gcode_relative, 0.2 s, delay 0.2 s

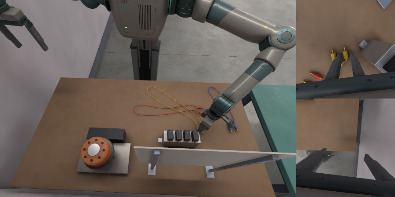R 372 -473 369, 0 0 -100, 0 -100 0, 128. L 526 432 16, 13 -8 -99, 82 -55 15, 28. Base. Camera 846 167 817, -52 -8 -85, -16 99 1

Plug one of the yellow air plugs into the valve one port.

T2 G91 G1 X-0.7 Y-0.3 Z0.5 A0.0 B0.0 C0.0 S0.3
